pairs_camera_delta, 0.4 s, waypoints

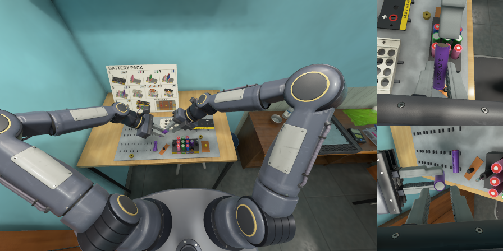R -83 15 674, -71 44 55, 70 40 59, 29. L -130 36 707, 70 39 59, 4 81 -58, 17. Base. Camera 742, 0 -59 -81

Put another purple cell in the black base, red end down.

R: position x=-19 y=+12 z=+14 rotation rx=+0.0 ry=+0.0 rz=-0.1 | L: position x=+0 y=+0 z=+0 rotation rx=-0.1 ry=-0.1 rz=+0.0 grip=-17 | base forward=+0 left=+0 turn_left=+0.0
